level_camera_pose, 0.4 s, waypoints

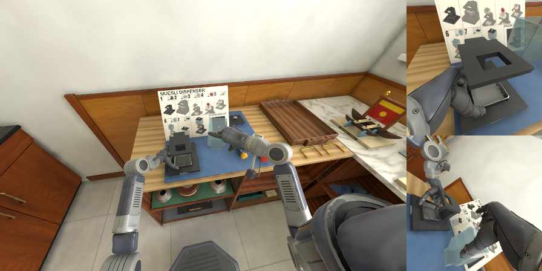R 74 441 397, -33 76 55, -77 -56 31, 72, tips 15 -12 123, 15 106 124, 6 44 75, -10 40 66, -21 39 60. L -144 608 413, 56 82 12, 18 2 -98, 50, tips 14 -3 125, 15 -91 126, 6 -45 63, -10 -43 56, -22 -42 51. Base. Camera 653, 0 71 70, 100 0 0
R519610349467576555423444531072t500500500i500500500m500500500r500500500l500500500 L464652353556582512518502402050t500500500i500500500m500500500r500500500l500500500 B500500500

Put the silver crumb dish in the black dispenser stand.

Rm500499501l500500501 Lt500502500l501501501
